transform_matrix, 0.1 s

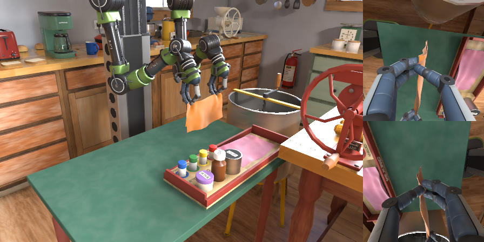R 461 -82 172, 0 0 -100, -100 4 0, 0, tips 0 -6 141, 12 5 144, -12 5 143. L 473 98 174, 0 0 -100, 100 2 0, 0, tips 0 -10 139, 12 -18 146, -12 -17 146. Base. Camera 1215 -900 582, -64 65 -41, 71 71 2
right matrix: -0.041 -0.999 -0.002 0.461 -0.999 0.041 -0.002 -0.082 0.002 0.002 -1.000 0.172; gripper: 0.000; thumb: 0.000 -0.006 0.141; index: 0.012 0.005 0.144; middle: -0.012 0.005 0.143
left matrix: -0.015 1.000 0.003 0.473 1.000 0.015 -0.002 0.098 -0.002 0.003 -1.000 0.174; gripper: 0.000; thumb: 0.000 -0.010 0.139; index: 0.012 -0.018 0.146; middle: -0.012 -0.017 0.146
base: 0.000 0.000 0.000

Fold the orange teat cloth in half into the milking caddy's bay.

right matrix: -0.032 -0.999 0.005 0.476 -0.999 0.032 -0.005 -0.087 0.005 -0.005 -1.000 0.175; thumb: 0.000 0.009 0.133; index: 0.012 -0.008 0.137; middle: -0.012 -0.007 0.138
left matrix: -0.015 1.000 0.003 0.488 1.000 0.015 -0.002 0.094 -0.002 0.003 -1.000 0.176; thumb: 0.000 -0.021 0.131; index: 0.012 -0.001 0.138; middle: -0.012 0.000 0.139
